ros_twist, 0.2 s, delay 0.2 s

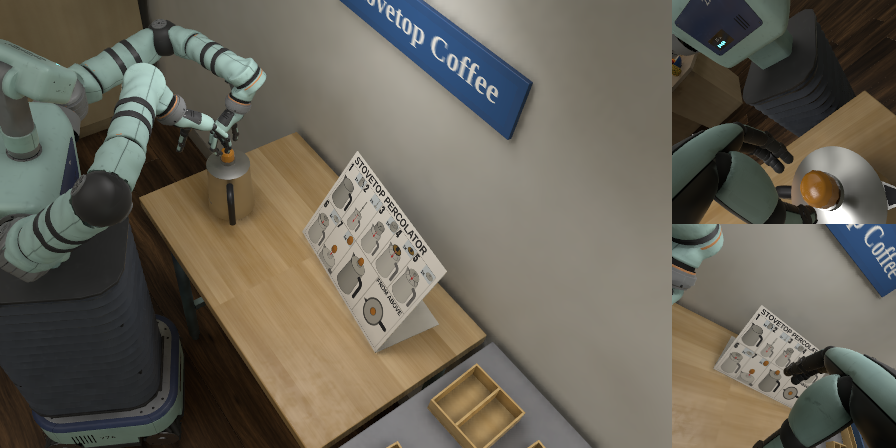R 404 -11 436, 0 0 -100, 100 0 0, 81, tips 13 -10 103, 18 89 104, 3 90 105. L 447 195 248, 11 11 -99, 76 63 15, 44, tips 13 -11 104, 20 -68 105, 5 -68 106. Base. Camera 491 -1012 1390, 14 62 -77, 99 -13 7

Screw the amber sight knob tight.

right_twist: {linear: {x: 0.001, y: 0.002, z: 0.000}, angular: {x: 0.00, y: 0.00, z: 0.00}}
right_gripper: {position: 0.081}
right_thumb: {thumb_x: 0.000, thumb_y: 0.000, thumb_z: 0.000}
right_index: {index_x: 0.000, index_y: 0.000, index_z: 0.000}
right_middle: {middle_x: 0.000, middle_y: 0.000, middle_z: 0.000}
left_twist: {linear: {x: 0.000, y: 0.002, z: 0.001}, angular: {x: 0.00, y: 0.00, z: 0.00}}
left_gripper: {position: 0.044}
left_thumb: {thumb_x: 0.000, thumb_y: 0.000, thumb_z: 0.000}
left_index: {index_x: 0.000, index_y: 0.000, index_z: 0.000}
left_middle: {middle_x: 0.000, middle_y: 0.000, middle_z: 0.000}
cmd_vel: {linear: {x: 0.000, y: 0.000}, angular: {z: 0.00}}
